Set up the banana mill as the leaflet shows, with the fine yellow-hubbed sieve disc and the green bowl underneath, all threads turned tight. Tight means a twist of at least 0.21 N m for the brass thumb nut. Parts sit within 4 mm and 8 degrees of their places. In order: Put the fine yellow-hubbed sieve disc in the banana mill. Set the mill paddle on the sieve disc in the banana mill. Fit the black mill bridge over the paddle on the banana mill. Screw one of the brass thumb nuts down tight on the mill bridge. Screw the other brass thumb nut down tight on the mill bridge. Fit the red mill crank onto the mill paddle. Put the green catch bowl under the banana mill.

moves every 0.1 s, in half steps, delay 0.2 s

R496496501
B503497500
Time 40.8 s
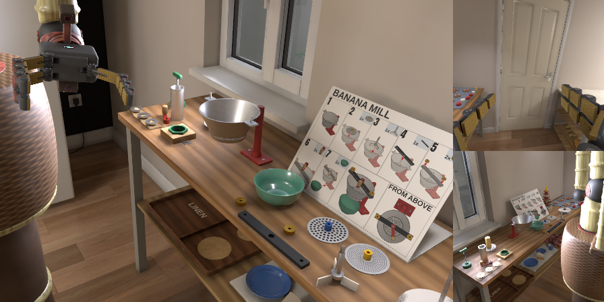C529 R449563396540507409410483459132e416453460

B510488500
B518477500
B527467500
B533459500
B537454500
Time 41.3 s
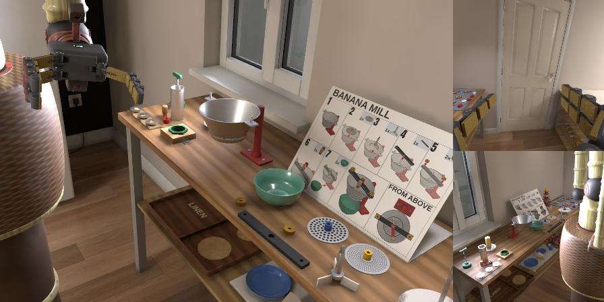C529 R456562396541507409410483459132e422453459

R502500500 B538453500
B537456500
B532461500
B525469500
B516480500
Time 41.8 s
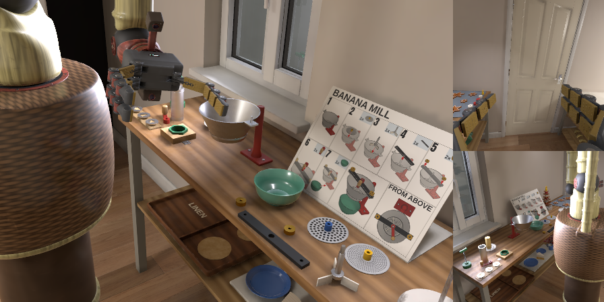C529 R488563391540508409410483459132e452453455

R490494500 B507492500
hold
hold
hold
hold
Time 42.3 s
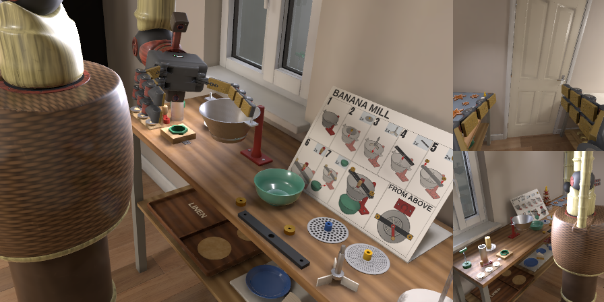C529 R495562390540507409410483459132e463453453

hold
hold
hold
hold
R512510508507500503496
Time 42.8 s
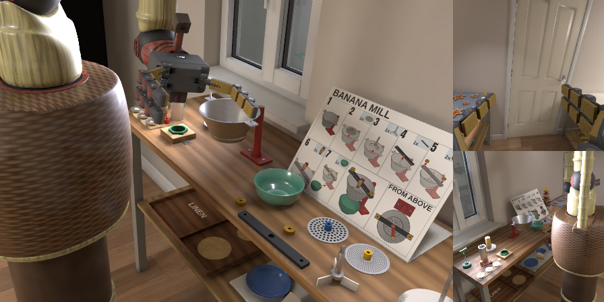C529 R497563390540508409410483459132e464453453

R534526516513498505489
R554544524522498510500
R566554532529496512480
R572560534531496514500
R575562536533496514483
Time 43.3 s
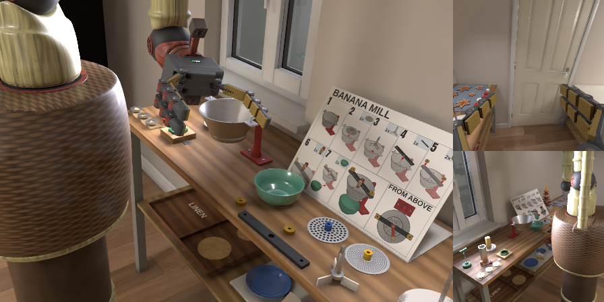C529 R503568393540517410411483457128e465453456

R575564538536496515500
R575564538536496515489
R575564538534494516500
R577564537534494516486
R577562537536496517500
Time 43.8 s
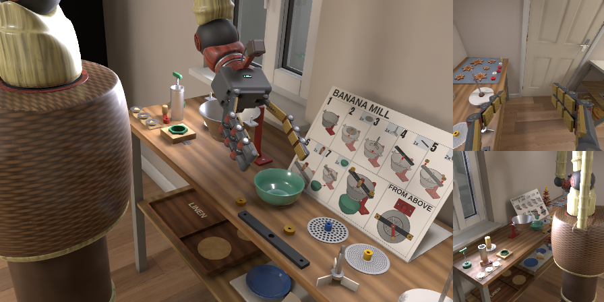C529 R526588403537550422415485450098e470452459

R575562538536496517487
R575562538534494516500
R575564536534494516487
R575562536534496516500
R573562536534496516487
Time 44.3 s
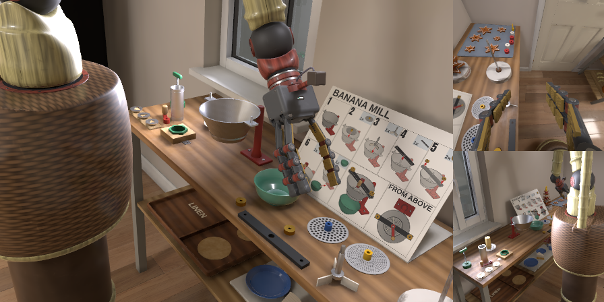C529 R547606414529576442419488443078e481457458

R568556533529496514500
R561552530527496513500
R557548529527496513492
R557548529527496513500
R559550529527498513487
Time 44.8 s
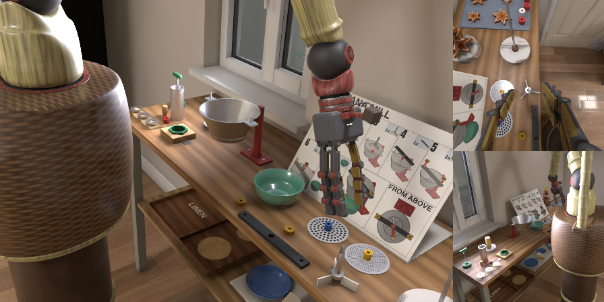C529 R566623423518592466422493438062e496468454

R564556532527498515500
R568562535530496516489
R562562536530496516500
R551558530525496513500
R526548519516498507500
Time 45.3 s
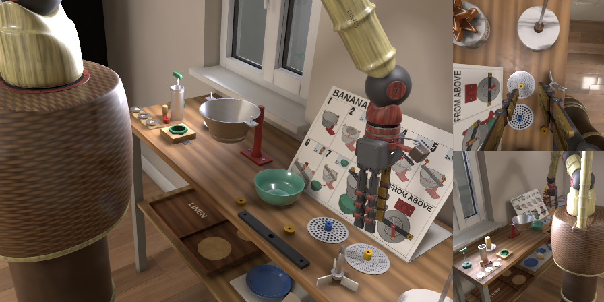C529 R584638432505599490424497435040e508488449

R504536507
R490518502
R492504500
R496496499
hold
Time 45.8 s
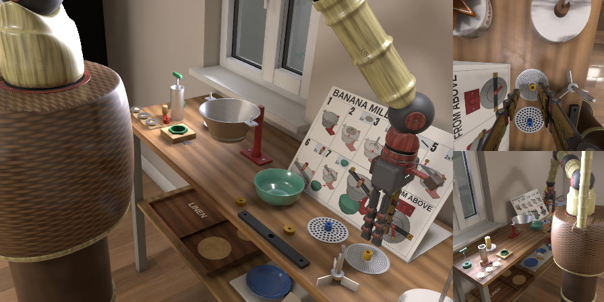C529 R590649435500600499425499434040e514506447

hold
hold
R496494499
R494492499
hold
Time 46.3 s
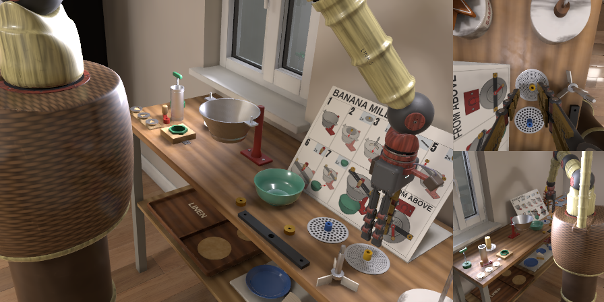C529 R590649435500600499424500434040e514506447

hold
R496496501
hold
R494502501
R485520499502500500500
R481538498
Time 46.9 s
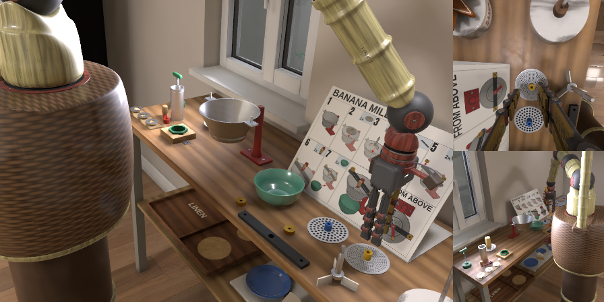C529 R590648435500600499424500434040e514505447

R483550497
R489548498
R492542500
R496528501
R496512501
